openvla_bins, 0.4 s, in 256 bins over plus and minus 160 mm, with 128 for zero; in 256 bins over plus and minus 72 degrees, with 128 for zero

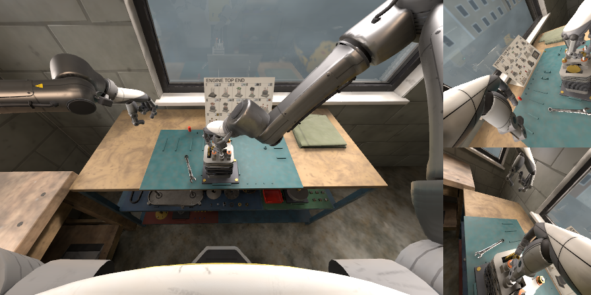R -31 3 570, -6 65 76, -69 -58 43, 0, tips 18 39 122, 19 63 124, 7 48 68, -11 47 60. L -287 -106 572, 0 64 77, -58 62 -52, 13, tips 16 -30 123, 18 -72 124, 7 -47 80, -11 -44 71. Base. Head 0 50. Camera 669, 0 -64 -77

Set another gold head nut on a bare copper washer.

129 130 129 128 128 128 0 128 128 128 128 128 128 128 128 128 128 128 128 128 128 128 128 128 128 32 128 128 128 128 128 128 128 128 128 128 128 128 128 128 128 128 128
